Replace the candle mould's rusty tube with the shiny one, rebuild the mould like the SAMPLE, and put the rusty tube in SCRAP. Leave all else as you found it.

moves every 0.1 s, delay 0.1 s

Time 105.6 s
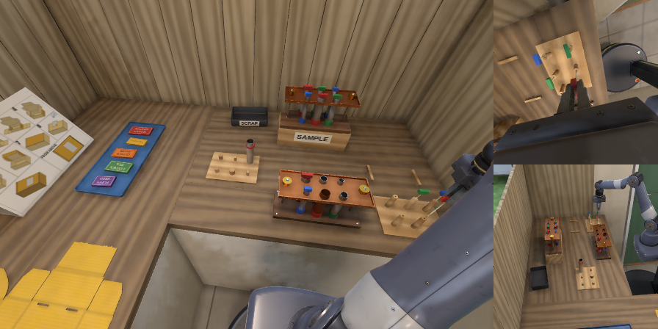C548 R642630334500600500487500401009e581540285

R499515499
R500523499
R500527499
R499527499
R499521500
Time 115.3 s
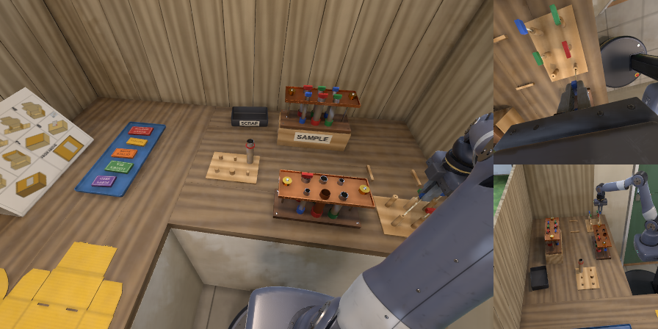C548 R625629336500600500487500401009e572534283

R499511499
R500518499
R500526499
R500528500
R500524500
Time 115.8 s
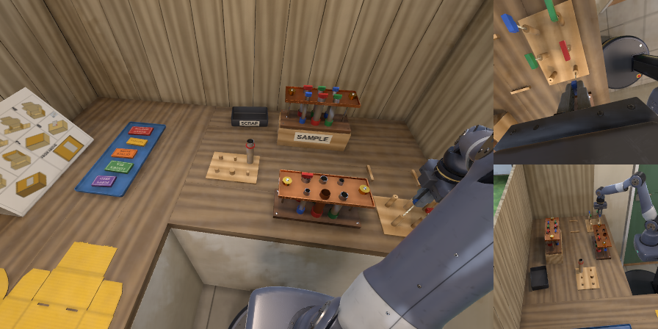C548 R625637336500600500487500401009e574536285

R499517499
R499509499
R500504500
R500501500
hold
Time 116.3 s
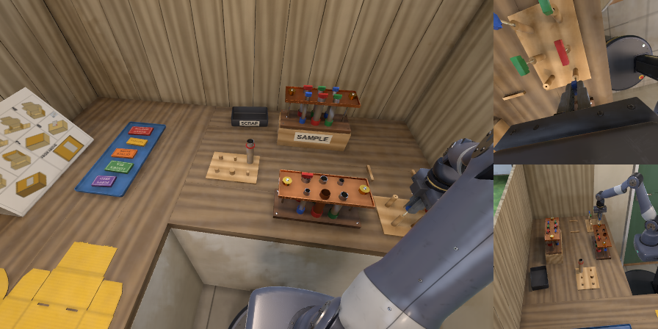C548 R625646336500600500487500401009e577539288

hold
R500501500501500500517
hold
hold
hold
hold
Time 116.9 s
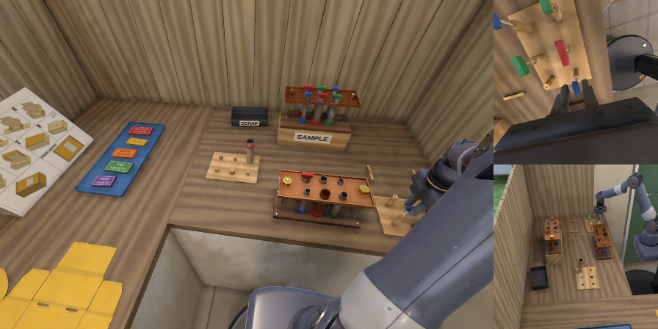C548 R625647336500600500487500401026e577539288

hold
R499493499
R499481499
R496470501
R488464503
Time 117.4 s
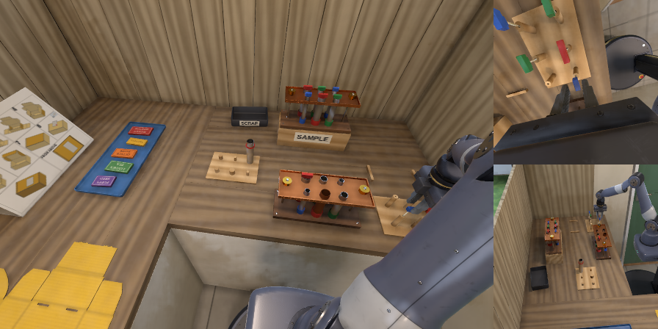C548 R625643336500600500487500401026e576538286

R476465507
R464474511
R456485514
R452492515
R451496515
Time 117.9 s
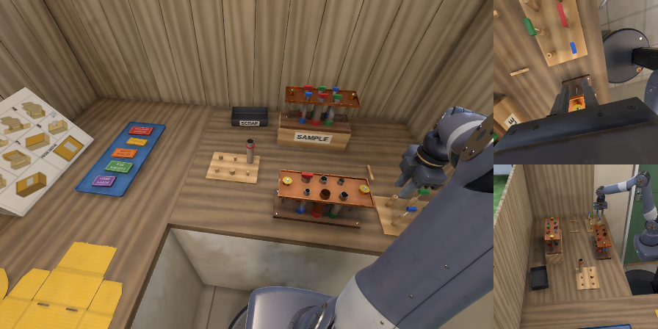C548 R608628342500600500487500401026e564531281

R450497516
R450497516
R451497515
R451498515
R451498516
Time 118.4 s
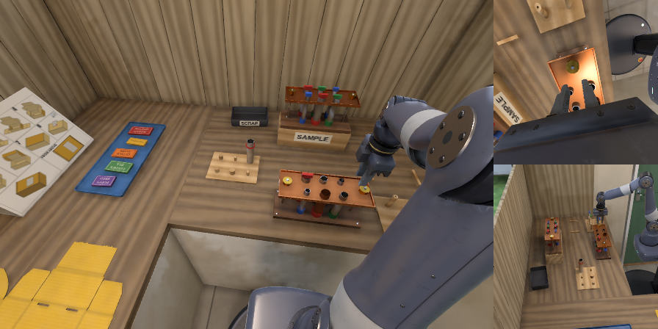C548 R581626350500600500487500401026e554529280

R451498516500500500500
R450498516
R454503514
R458509513
R469515510
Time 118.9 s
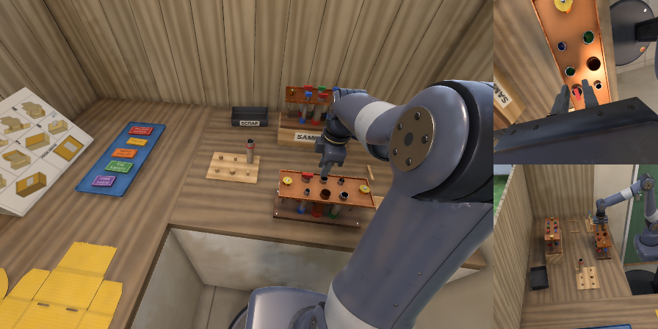C548 R555627358501600500487500401026e546529283

R483519506
R493519502
R498517500
R501511499
hold
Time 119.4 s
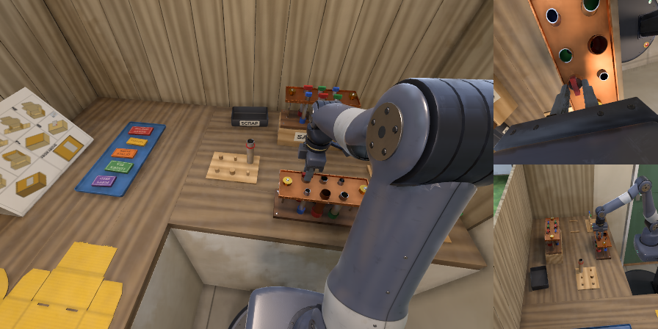C548 R547635361501600500487500401026e544532289

R501500499
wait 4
R501499500
hold
hold
R501500499
hold
R500500499500500500481
hold
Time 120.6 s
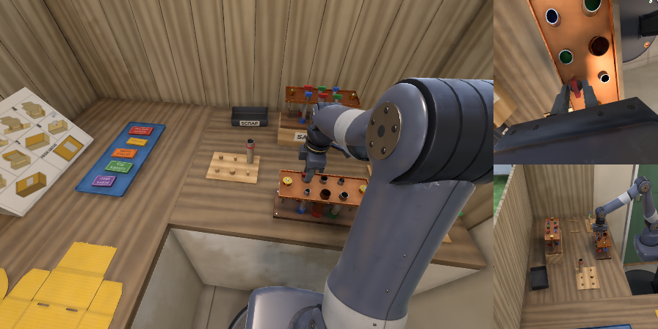C548 R548637361500600500487500401026e544532290

hold
hold
hold
hold
R501497500
R501488500
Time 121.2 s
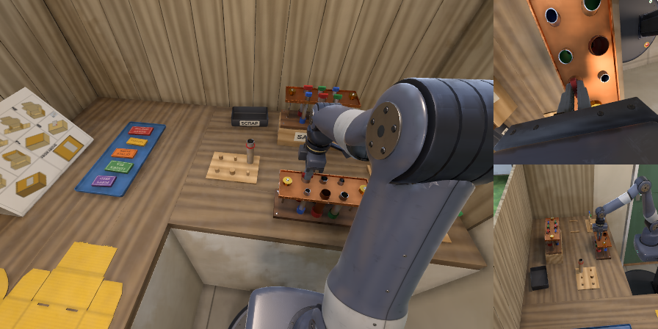C548 R548637361500600500487500401009e544532290

R501476499
R500464498
R500455499
R500452499
R501454499
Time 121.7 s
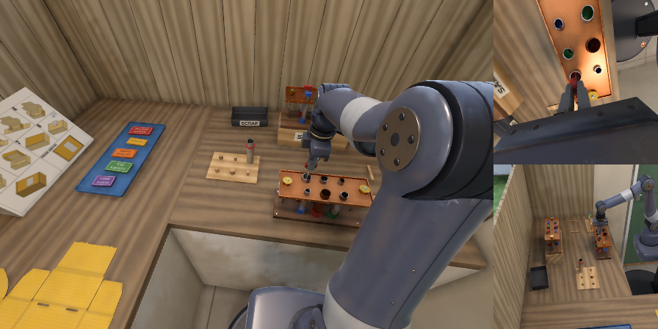C548 R548622361500600500487500401009e544529283

R501463499
R500474500
R500486500
hold
hold
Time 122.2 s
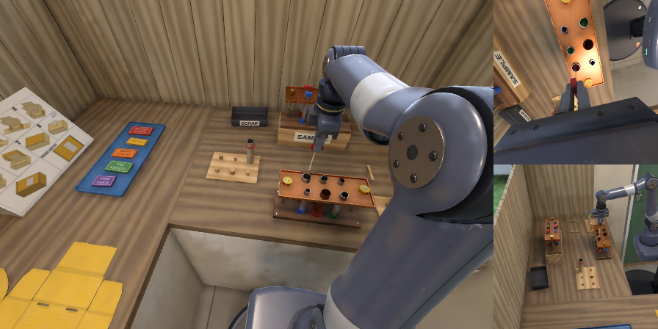C548 R548605361500600500487500401009e543528278

hold
hold
R513498498
R528497497
R541496496
R550496495
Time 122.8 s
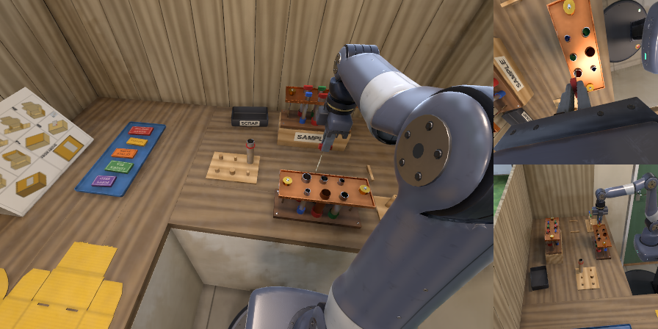C548 R556604360500600500487500401009e545528278

R553498495
R554500495500500500500
R554502495
R554504495
R555504495
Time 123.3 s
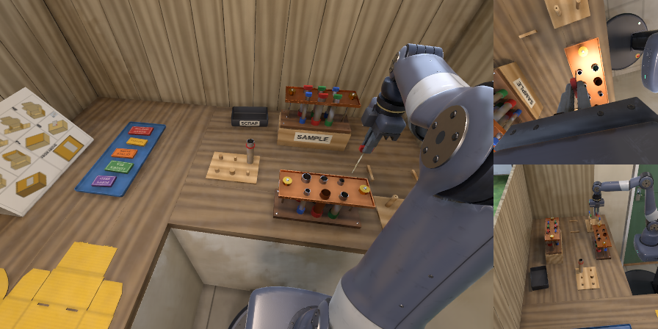C548 R581604358500600500487500401009e553529281

R554504495
R555507495
R553512495
R547520495
R542527496
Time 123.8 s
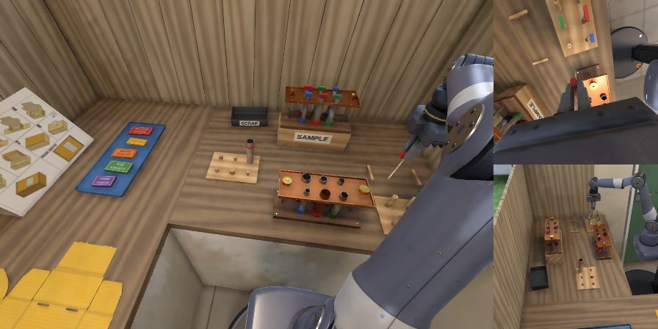C548 R613609356500600500487500401009e565534287

R532532497
R521532498
R511527498
R505519499
R501509499
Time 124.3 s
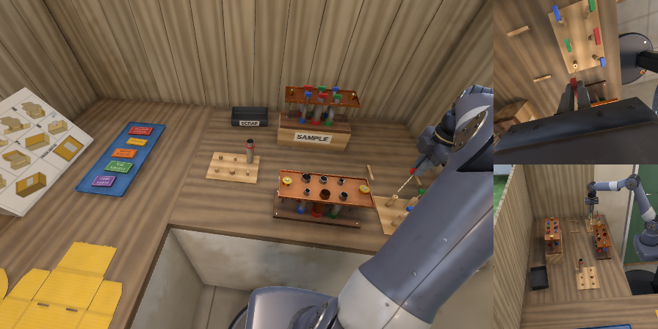C548 R626625355500600500487500401009e575540293

hold
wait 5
R499500500
hold
R499499499
hold
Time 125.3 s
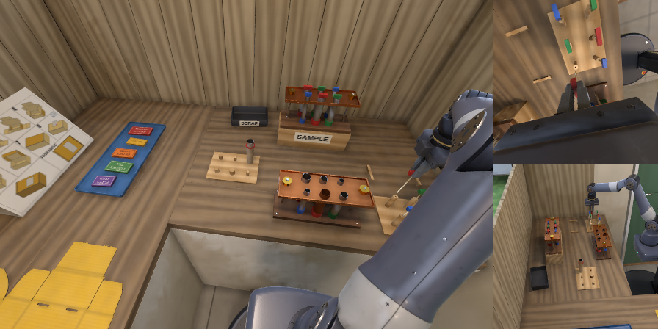C548 R626626355500600500487500401009e575541293

hold
R502505498
R504509498
R503510498
R501509499
R500509499
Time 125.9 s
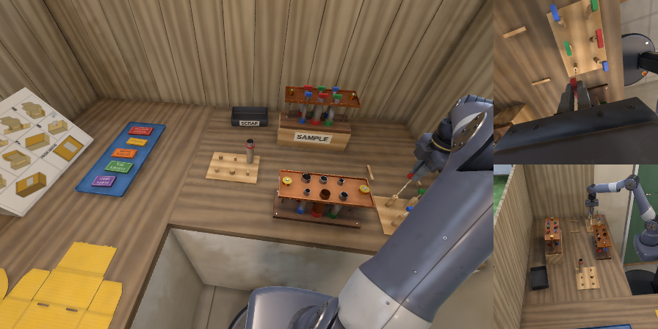C548 R628630354500600500487500401009e576542294

R500511499
R500518499
R500526499
R499528500
R499524499
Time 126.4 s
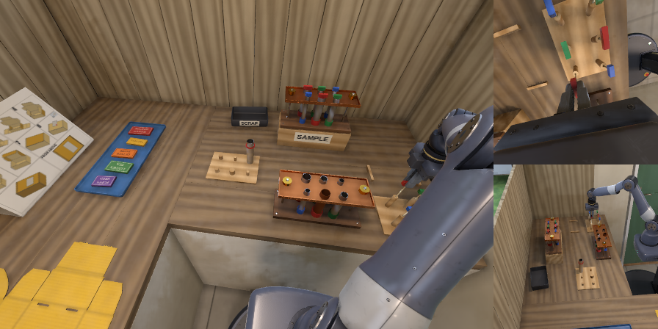C548 R628640354500600500487500401009e579544296

R500516499
R500509499
hold
R499500500
hold
hold
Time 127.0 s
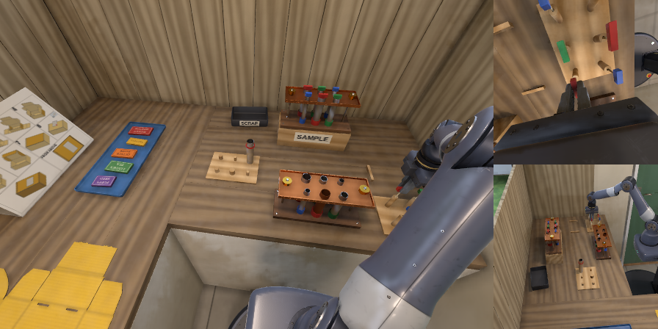C548 R628646355500600500487500401009e580546298

R500500499500500500530
hold
hold
hold
hold
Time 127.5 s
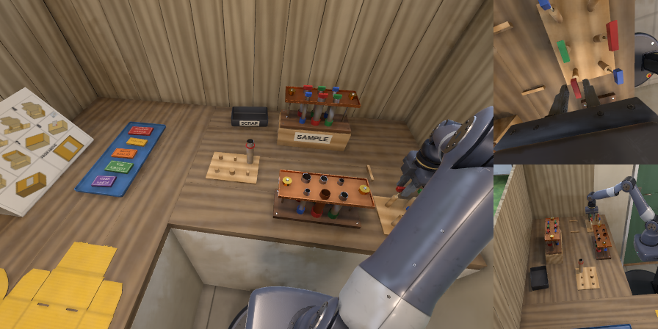C548 R628646355500600500487500401034e580546298

hold
R500498499
R500488499500502500500
R499477499500508500500
R496471499500526500500
R493473499500545500500
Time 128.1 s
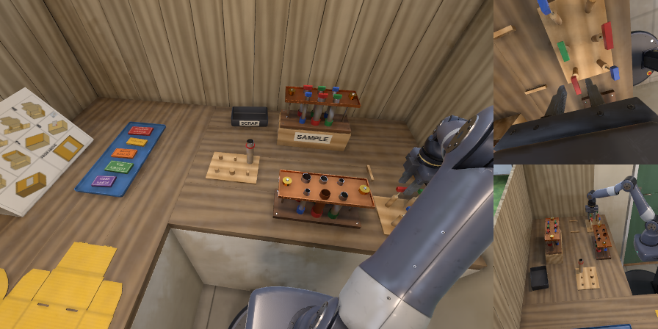C548 R628641354500600500482500402039e579545297

R488476498500554500500
R483481497500556500500
R480486496500557500500
R482491496500557500500
R484494497500556500500
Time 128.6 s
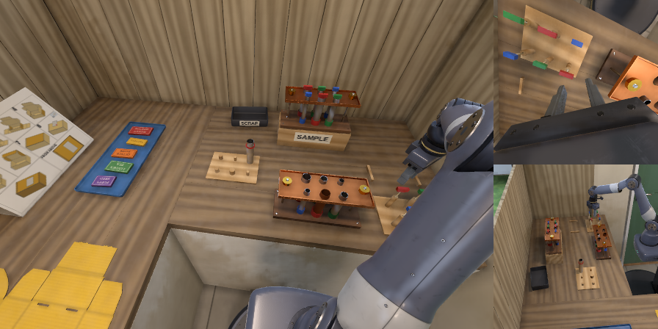C548 R622631354500600500414500449039e573539292

R486496497500556500500
R487498497500557500500
R487499497500557501500
R487499498500556500500
R487499497500557500500
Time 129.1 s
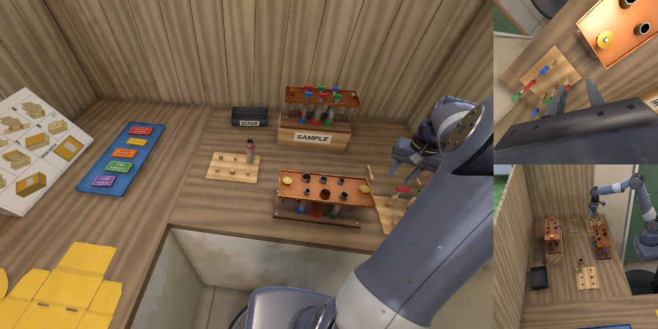C548 R613629352500600500418500558039e568536289

R487499497501556500500
R487499497501556500500
R487499498500556500500
R487500497500557500500
R487500497500556500500
